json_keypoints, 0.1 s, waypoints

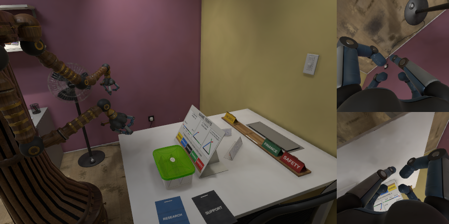R 577 14 122, 41 22 -89, 78 43 46, 15, tips 0 0 179, 34 0 132, 0 34 132, -34 0 132. L 446 874 141, -1 5 -100, -99 -10 0, 15, tips 0 0 179, 35 0 132, 0 -35 132, -34 0 132. Base. Camera 598 -1208 814, 20 88 -42, 97 -24 -5
{"right": {"points": [528.6, -13.0, 228.9, 563.8, 6.1, 114.5, 590.8, 20.9, 130.5], "thumb": [0.0, -0.1, 178.6], "index": [34.4, 0.1, 131.7], "middle": [0.2, 34.3, 131.9], "ring": [-34.0, 0.0, 131.7]}, "left": {"points": [447.4, 868.0, 261.2, 428.9, 872.4, 141.4, 463.6, 875.9, 141.3], "thumb": [0.0, -0.1, 178.6], "index": [34.5, -0.4, 132.3], "middle": [0.0, -34.5, 132.2], "ring": [-34.2, -0.2, 132.2]}, "base": [0.0, 0.0, 0.000]}

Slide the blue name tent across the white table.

{"right": {"points": [511.2, -41.7, 231.2, 547.0, -21.4, 117.2, 573.9, -6.6, 133.6], "thumb": [0.0, -0.3, 179.3], "index": [34.7, 0.0, 131.5], "ring": [-34.1, 0.0, 131.7]}, "left": {"points": [447.4, 867.0, 262.2, 429.2, 871.6, 142.5, 463.2, 875.0, 142.3], "thumb": [0.0, -0.3, 179.2], "index": [34.4, -0.5, 132.8], "middle": [0.0, -34.6, 132.1], "ring": [-33.9, -0.4, 132.7]}, "base": [0.1, 0.4, 0.001]}
